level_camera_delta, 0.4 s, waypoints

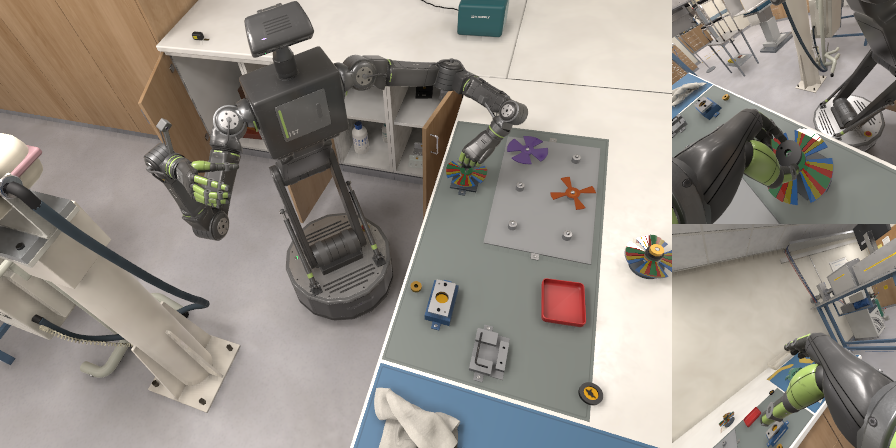R -376 777 752, 98 22 -2, 5 -33 -94, 96, tips 15 -12 123, 21 106 124, 4 106 125, -13 107 122, -28 104 102. L 260 1183 1104, -15 96 22, 82 0 58, 24, tips 16 -19 124, 15 -71 125, 6 -45 63, -10 -43 56, -22 -41 51. Base. Camera 1280, -12 79 60, 99 15 0

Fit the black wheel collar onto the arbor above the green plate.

R500500500 L500509500499500500485t501478495i504521495m500500500r500501500l501500500
